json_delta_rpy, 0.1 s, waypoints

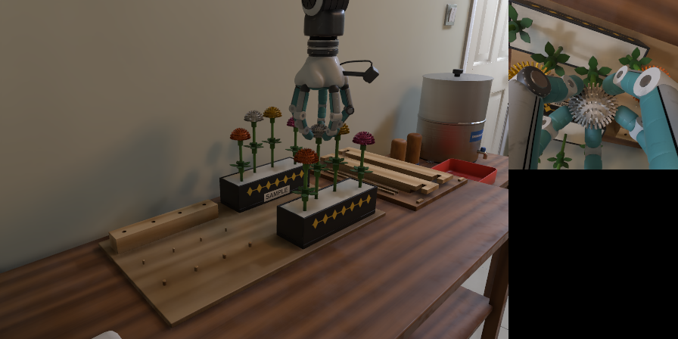R 575 -273 233, 0 0 -100, 82 57 0, 42, tips 0 -29 147, 27 -9 146, 18 24 146, -17 23 146, -28 -9 147. Base. Camera 278 477 441, 49 -80 -34, -86 -51 -2

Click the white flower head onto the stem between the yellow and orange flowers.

{"arm": {"position": {"x": 0.0, "y": 0.0, "z": -4.0}, "rotation": {"roll": -0.1, "pitch": 0.3, "yaw": -0.5}, "grip": 0.17, "thumb": {"thumb_x": 0.0, "thumb_y": 22.0, "thumb_z": -11.0}, "index": {"index_x": -28.0, "index_y": 9.0, "index_z": -16.0}, "middle": {"middle_x": -16.0, "middle_y": -25.0, "middle_z": -16.0}, "ring": {"ring_x": 15.0, "ring_y": -22.0, "ring_z": -14.0}, "little": {"little_x": 30.0, "little_y": 6.0, "little_z": -17.0}}, "base": {"forward": -0.1, "left": -0.2, "turn_left": 0.0}}
